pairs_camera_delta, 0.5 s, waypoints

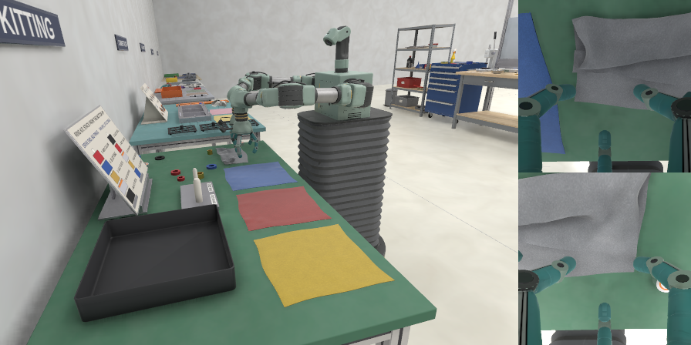R -96 -152 1602, 5 93 37, 29 -37 89, 81, tips 0 -49 147, 42 25 147, -42 24 147. L -71 -97 1463, 5 93 36, -68 -23 69, 81, tips 0 49 146, 42 -24 146, -42 -24 147. Base. Camera 481, -5 -93 -37

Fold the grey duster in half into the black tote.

R: position x=+6 y=+15 z=+6 rotation rx=-0.3 ry=-0.1 rz=+0.2 grip=+1 thumb thumb_x=+0 thumb_y=+0 thumb_z=+0 index index_x=+1 index_y=+1 index_z=+0 middle middle_x=+0 middle_y=+1 middle_z=+0 | L: position x=+3 y=+14 z=+7 grip=+1 thumb thumb_x=+0 thumb_y=+0 thumb_z=+0 index index_x=+0 index_y=-1 index_z=+0 middle middle_x=+0 middle_y=+0 middle_z=+0 | base forward=+0 left=+0 turn_left=+0.0
